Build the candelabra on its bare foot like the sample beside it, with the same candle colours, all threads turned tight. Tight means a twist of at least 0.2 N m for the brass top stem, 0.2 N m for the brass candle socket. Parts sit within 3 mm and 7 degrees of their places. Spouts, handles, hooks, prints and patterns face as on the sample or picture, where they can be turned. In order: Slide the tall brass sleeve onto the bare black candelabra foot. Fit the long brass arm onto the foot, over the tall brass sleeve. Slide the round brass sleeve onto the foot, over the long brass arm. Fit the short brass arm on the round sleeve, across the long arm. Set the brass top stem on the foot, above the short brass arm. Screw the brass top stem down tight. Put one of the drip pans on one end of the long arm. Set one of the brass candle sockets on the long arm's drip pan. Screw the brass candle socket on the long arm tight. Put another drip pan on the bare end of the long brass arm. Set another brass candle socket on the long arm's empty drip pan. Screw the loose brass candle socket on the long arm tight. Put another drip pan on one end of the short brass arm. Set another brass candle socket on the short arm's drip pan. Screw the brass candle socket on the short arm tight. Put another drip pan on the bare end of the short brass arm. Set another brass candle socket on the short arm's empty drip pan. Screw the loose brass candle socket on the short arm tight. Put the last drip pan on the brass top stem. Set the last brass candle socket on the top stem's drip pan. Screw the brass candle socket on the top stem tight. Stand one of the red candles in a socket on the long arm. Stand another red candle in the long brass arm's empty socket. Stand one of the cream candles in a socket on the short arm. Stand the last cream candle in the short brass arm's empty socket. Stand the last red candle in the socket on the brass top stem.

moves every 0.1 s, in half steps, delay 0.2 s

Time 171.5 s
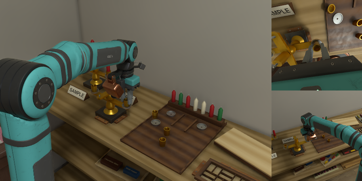C531 R486669508500600500573500432025

R499498497500636500500
R501498496500636500500
R500498496500636500500
R500498496500636500500
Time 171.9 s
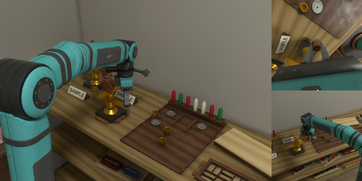C531 R486669508500600500500500400025

R501498496500636500500
R501498497500636500500
R500498497500636500500
R501498496500636500500
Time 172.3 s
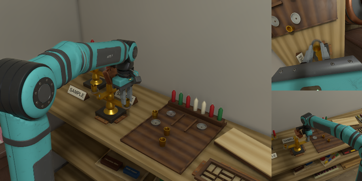C531 R486669508500600500426500433025

R500498496500636500500
R501498496500636500500
R500498496500636500500
R499498496500636500500
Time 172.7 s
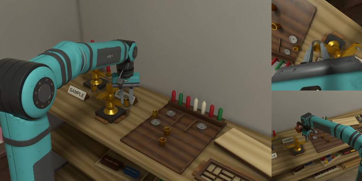C531 R486669508500600500400500509025

R500498496500636500500
R499498496500636500500
R500498497500636500500
R499498497500636500500
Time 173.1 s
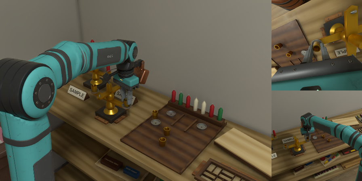C531 R486669508500600500440500580025

R499498496500636500500
R500498496500636500500
R500498496500636500500
R499498496500636500500
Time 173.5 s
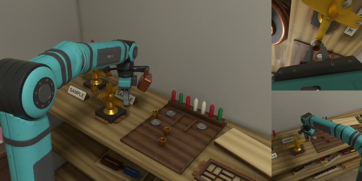C531 R486669508500600500519500598025

R501498497500636500500
R500498497500636500500
R500498497500636500500
R499498497500628500500
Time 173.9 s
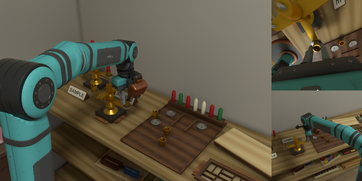C531 R486669508500600500586500552025

R500498498500590500500
R500498498500546500500
hold
hold
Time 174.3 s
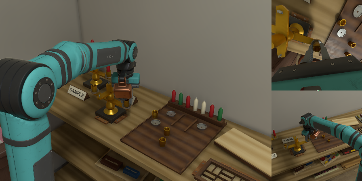C531 R486669508500600500599500486025

hold
R500498498500454500510
R500498498500406500500
R500498498500372500500
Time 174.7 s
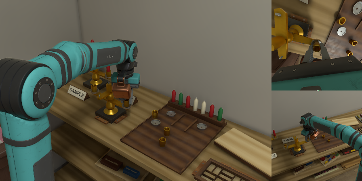C531 R486669508500600500599500484025

R500496496500364500500
R501496496500364500500
R499496497501364498500
R498498499501364498500
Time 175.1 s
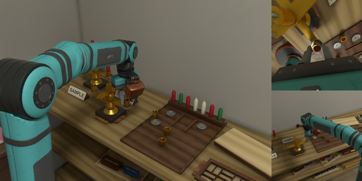C531 R486669508500600500584500555035

R499498498502364499500
R501498497500364500500
R501496498500364500500
R500496498500364500500
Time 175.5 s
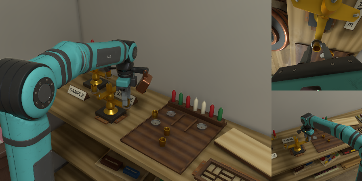C531 R486669508500600500515500599035

R498496498500364500500
R499498497500364500500
R499498497500364500500
R500498497501364501500
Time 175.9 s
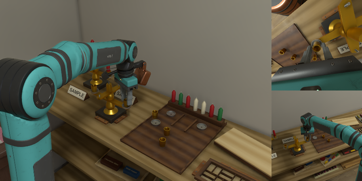C531 R486669508500600500437500578035

R501498497501364502500
R501496497500364500500
R500498498500364500500
R500496498500364500500
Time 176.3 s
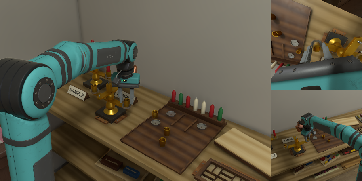C531 R486669508500600500400500505035

R499498498500364500500
R499498497500364500500
R500498497500364500500
R500498497500364500500
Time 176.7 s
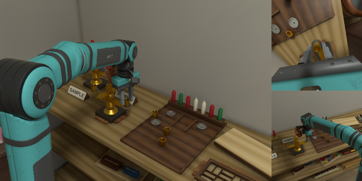C531 R486669508500600500437500423035

R501496497500364500500
R499496498500364500500
R500496498498364500500
R500498498498364500500
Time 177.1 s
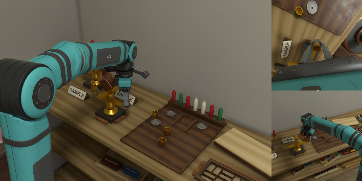C531 R486669508500600500505500400035

R501498498500372500500
R499498497500410500500
hold
hold
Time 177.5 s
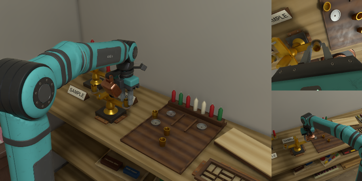C531 R486669508500600500575500434035

hold
hold
R501498497500546500465
R501498497500592500500
R500498497500628500500
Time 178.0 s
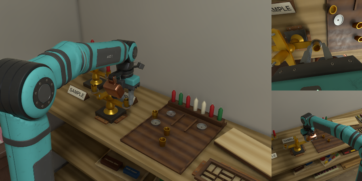C531 R486669508500600500582500443035

R501498499500636500500
R501498498500636500500
R501498498500636500500
R500498498502636500500
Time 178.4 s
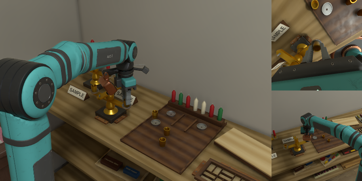C531 R485669508500600500532500405025

R502498496502636500500
R501498497500636500500
R501498497500636500500
R502498496500636500500
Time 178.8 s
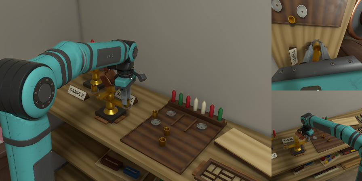C531 R486669508500600500442500418025

R501498496500636500500
R500498496500636500500
R501498496500636500500
R500498496500636500500
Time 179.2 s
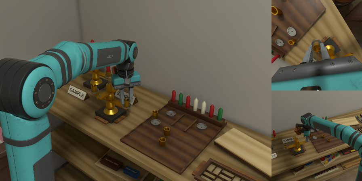C531 R486669509500600500401500488025

R499498496500636500500
R500498496500636500500
R499498496500636500500
R498498496500636500500
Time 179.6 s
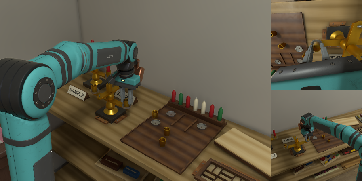C531 R486669509500600500418500557025

R499498497500636500500
R499498496500636500500
R499498496500636500500
R500498496500636500500
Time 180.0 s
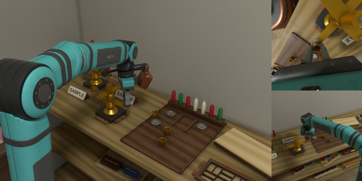C531 R486669508500600500488500599025

R499498498500636500500
R499498498500636500500
R499498498500636500500
R500498497500636500500
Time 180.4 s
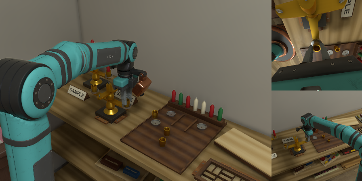C531 R486670508500600500565500576025

R499498497500628500500
R500498498500590500500
R500498498500546500500
hold
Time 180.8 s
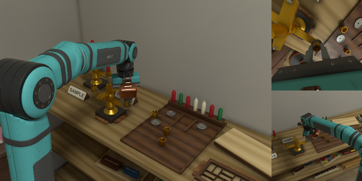C531 R486670508500600500600500504025

hold
hold
R500498498500454500510
R500498498500408500500
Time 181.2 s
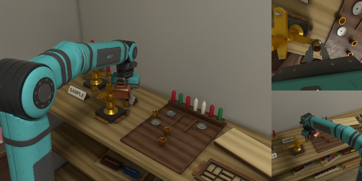C531 R486670508500600500599500483025

R500498498500372500500
R500496498500364500500
R501496498500364500500
R499496497500364500500
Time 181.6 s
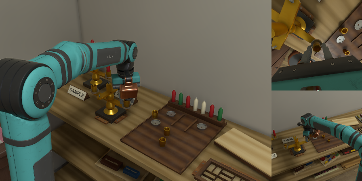C531 R486670508500600500596500526035

R500498497500364500500
R500498497500364500500
R499498498500364500500
R499496498500364500500
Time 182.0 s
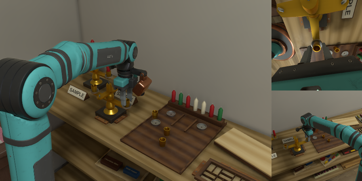C531 R486670508500600500545500589035

R500496498502364500500
R500496498502364500500
R500498496502364501500
R499498497500364500500
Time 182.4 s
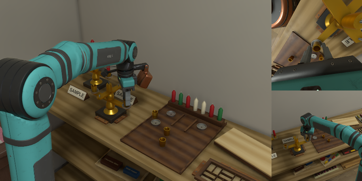C531 R486669508500600499464501593035

R500498497500364500500
R499498498500364500500
R499498498500364500500
R500496498500364500500
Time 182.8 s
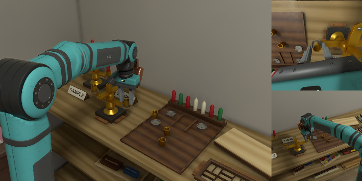C531 R486670508500600500403500526035

R500496498500364500500
R501498496500364500500
R499498497500364500500
R500498497499364502500
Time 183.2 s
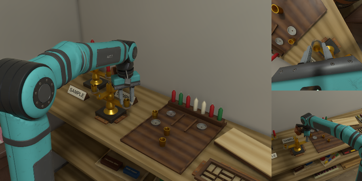C531 R486669508500600500411500455035

R500496497498364501500
R501498497500366500500
R499498498500366500500
R500498498500364500500
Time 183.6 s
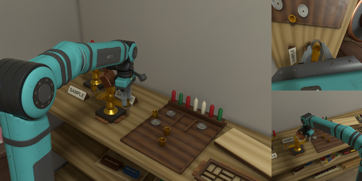C531 R486670508500600500474500403035

R500498498500364500500
R501498498500372500500
R499496497500410500500
hold
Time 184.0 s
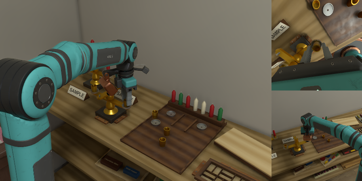C531 R486670508500600500554500416035

hold
R499498498500498500500
hold
hold
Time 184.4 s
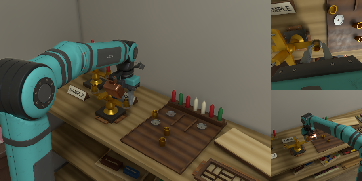C531 R486670508500600500582500443035

R501498497500548500465
R501498497500594500500
R500498497500628500500
R500496497500634500500
R501498498500636500500
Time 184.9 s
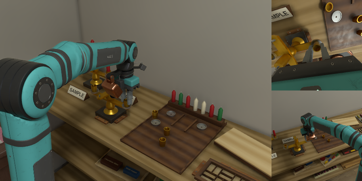C531 R486670508500600500567500426025

R501498498500636500500
R500496498500636500500
R500496498500632500500
R501496497500606500500
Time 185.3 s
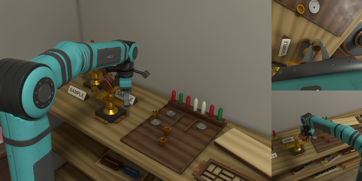C531 R486670508500600500490500400025

R501496497500576500500
R500496497500552500500
R500496497500546500500
R500496497500544500500
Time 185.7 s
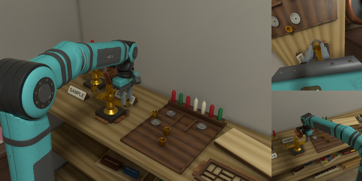C531 R486670508500600500427500432025

R500496497500548500500
R499496497500572500500
R500498496500602500500
R502498496500626500500
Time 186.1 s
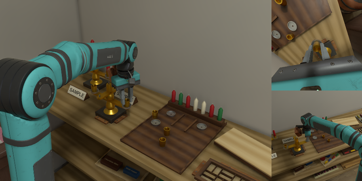C531 R486670508500600500413500451025

R501496496500634500500
R500496496500636500500
R499498496500636500500
R501498497500636500500
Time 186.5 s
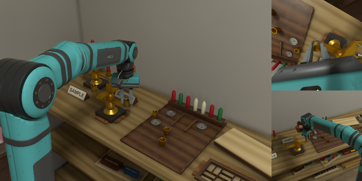C531 R486670508500600500402500518025

R501498497500636500500
R500498497500636500500
R499496497500636500500
R499496497500636500500
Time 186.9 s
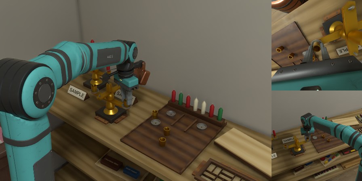C531 R486670508500600500456500590025

R500498498500636500500
R500498498500636500500
R499496498500636500500
R501496497500636500500
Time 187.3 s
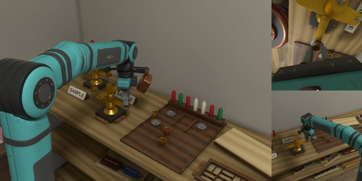C531 R486670508500600500527500596025

R500498497500636500500
R500498497500636500500
R499498497500630500500
R500498498500594500500
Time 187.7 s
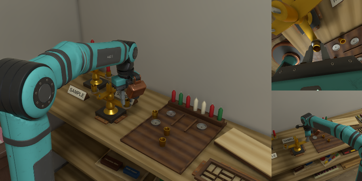C531 R486670508500600500594500535025

R500496498500550500500
hold
hold
hold
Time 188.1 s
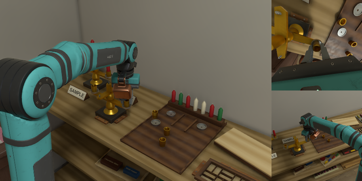C531 R486670508500600500599500484025

R500496498500454500510
R500496498500406500500
R500498498500372500500
R500498498500364500500
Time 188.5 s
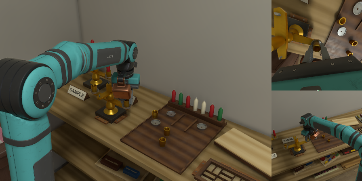C531 R486670508500600500599500488035

R501498498500364500500
R499498497500364500500
R500498497500364500500
R500498497502364499500
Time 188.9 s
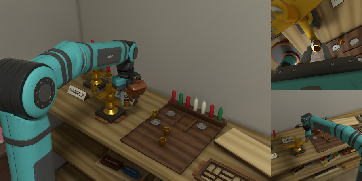C531 R486670508500600500577500563035

R501496497502364499500
R499496496502364499500
R500496496500364500500
R498498498500364500500
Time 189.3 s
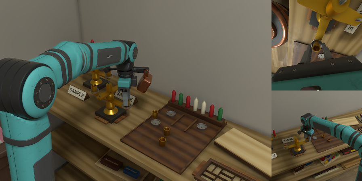C531 R486670508500600500505500600035

R501498498500364500500
R499498497500364500500
R500498497500364500500
R499498498500364500500
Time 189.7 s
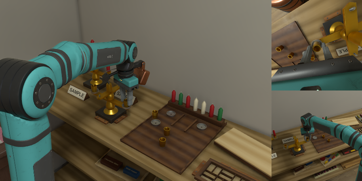C531 R486670508500600500429500571035

R499498498501364502500
R500496498500364502500
R500496498500364500500
R501496498500364500500
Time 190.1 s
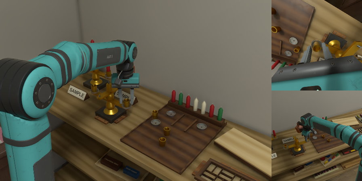C531 R486670508500600500400500495035

R499498497500364500500
R500498497500364500500
R500498497500364500500
R501498497500364500500
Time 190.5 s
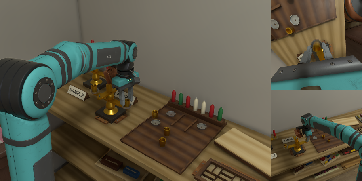C531 R486670508500600500437500423035

R501498498500364500500
R500498498500364500500
R500496498500364500500
R499496497500372500500
